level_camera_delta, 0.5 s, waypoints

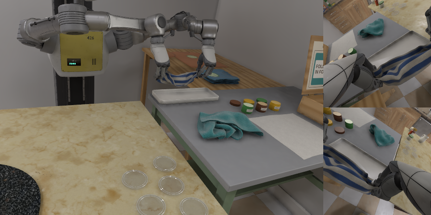R 40 361 1089, -4 95 32, 38 31 -87, 1, tips 16 37 135, 24 53 135, 7 55 136, -11 51 131. L 236 361 1174, -20 95 25, -38 -31 87, 0, tips 17 -40 135, 27 -54 136, 6 -54 135, -11 -51 131. Base. Camera 1245, 6 44 90, 99 -13 0

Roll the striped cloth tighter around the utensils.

R518522461528500513499t502522492i498487495m499494497r500500500 L516523461528500512500t502478492i495513495m500505497r500500500 B500500500
